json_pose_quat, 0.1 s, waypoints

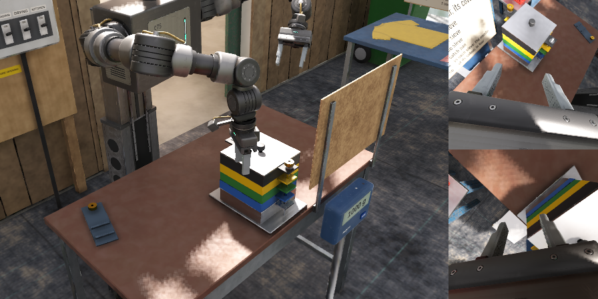R 579 -227 259, 1 0 -100, -78 63 -1, 56. L 488 210 399, 20 -67 -71, -96 -28 0, 71. Base. Camera 1167 -1180 1049, -47 69 -55, 82 57 1
{"right": {"position": [0.579, -0.227, 0.259], "rotation": [0.002, -0.429, 0.903, -0.003], "gripper": 0.056}, "left": {"position": [0.488, 0.210, 0.399], "rotation": [0.228, 0.740, -0.555, 0.304], "gripper": 0.071}, "base": [0.000, 0.000, 0.000]}

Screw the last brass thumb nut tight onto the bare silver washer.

{"right": {"position": [0.534, -0.267, 0.255], "rotation": [-0.002, -0.354, 0.935, 0.000], "gripper": 0.053}, "left": {"position": [0.488, 0.209, 0.399], "rotation": [0.226, 0.740, -0.556, 0.304]}, "base": [0.000, 0.000, 0.001]}
